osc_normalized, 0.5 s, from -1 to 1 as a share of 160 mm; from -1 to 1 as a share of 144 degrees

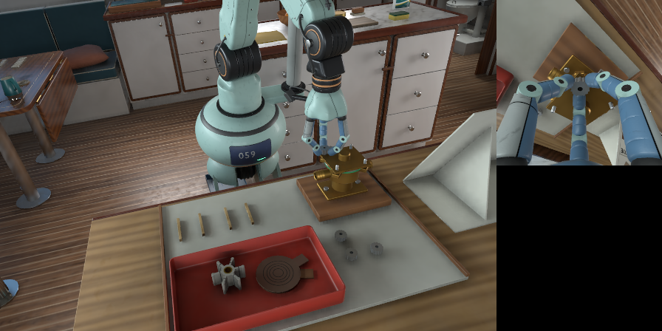R 410 102 136, 0 1 -100, -18 98 1, 17, tips 0 -16 147, 15 8 147, -15 9 147. Base. Camera 1074 -208 593, -81 15 -56, 24 97 -8

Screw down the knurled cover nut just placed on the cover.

[0.000, 0.002, 0.005, -0.001, 0.005, -0.418, 0.96, 0.000, 0.000, 0.000, 0.000, 0.000, 0.000, 0.000, 0.000, 0.000, 0.000, 0.000, 0.000]
